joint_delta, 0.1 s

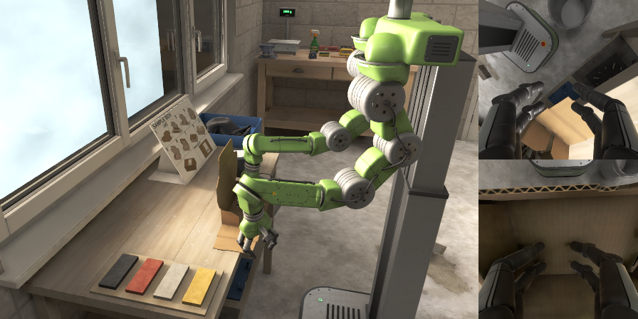R joints -24 -17 59 52 30 -106 -32, 475 -36 20, 14 0 -99, 0 100 0, 38, tips 19 -28 146, 18 26 146, -18 28 147, -18 -28 146. L joints 23 -32 60 72 68 -142 -103, 365 260 44, -8 -26 -96, 74 63 -23, 44, tips 19 30 147, 18 -30 147, -18 -31 147, -18 30 147. Torso joints 715. Base. Camera 190 1238 822, 22 -88 -43, -97 -24 0

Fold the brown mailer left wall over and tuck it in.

R501499487500491520491505t500501500i500505503m500500500r500501500 L505527431509450563441501t500500500i500500500m500500500r500501500 B500500500
